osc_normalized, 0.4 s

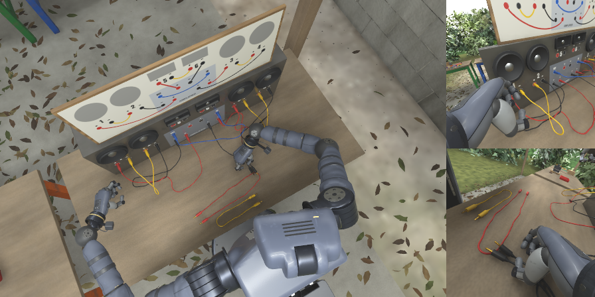R 397 -122 -2, -33 -4 -94, -12 99 0, 11, tips 18 28 106, 17 65 108, 6 43 74, -10 40 66, -22 39 60. L 506 418 205, 15 -57 -81, -93 20 -31, 12, tips 17 -28 106, 17 -66 108, 7 -44 74, -10 -40 66, -21 -39 60. Base. Camera 171 118 1355, 25 -13 -96, -47 -88 0

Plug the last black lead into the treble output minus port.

[-0.099, 0.099, 0.001, 0.000, 0.000, 0.000, 0.77, 0.000, 0.000, 0.000, 0.000, 0.000, 0.000, 0.000, 0.000, 0.000, 0.000, 0.000, 0.000, 0.000, 0.000, 0.000, 0.000, 0.000, 0.000, 0.000, 0.000, 0.000, 0.76, 0.000, 0.000, 0.000, 0.000, 0.000, 0.000, 0.000, 0.000, 0.000, 0.000, 0.000, 0.000, 0.000, 0.000, 0.000, 0.000, 0.000, 0.000]
